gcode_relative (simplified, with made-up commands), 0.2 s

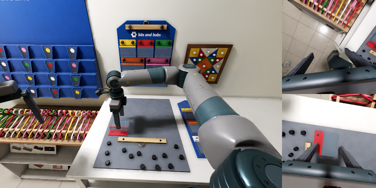R 581 -222 857, 0 0 -100, 79 -61 0, 91. L 608 156 1018, 0 0 -100, 0 -100 0, 128. Base. Head -35 33. Camera 129 -52 1343, 69 -48 -55, -57 -82 0

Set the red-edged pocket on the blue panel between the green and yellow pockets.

T1 G91 G1 X0.8 Y1.0 Z-14.7
